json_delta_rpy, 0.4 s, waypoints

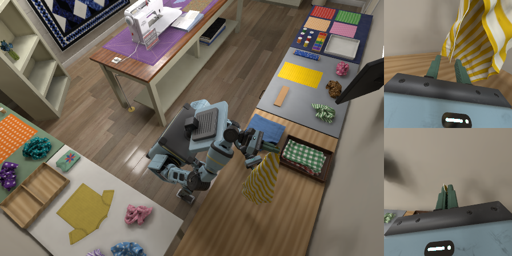R 617 -65 708, 99 10 -10, 11 -98 14, 3. L 609 31 201, 76 -65 -3, -66 -76 0, 35. Base. Camera 567 -615 1576, -33 47 -82, 88 48 -8

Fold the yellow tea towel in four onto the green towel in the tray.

{"right": {"position": {"x": 0.0, "y": -0.1, "z": 0.0}, "rotation": {"roll": 0.1, "pitch": 0.0, "yaw": 0.0}, "grip": 0.00}, "left": {"position": {"x": 22.3, "y": -19.0, "z": -2.1}}, "base": {"forward": -0.2, "left": -0.1, "turn_left": 0.0}}
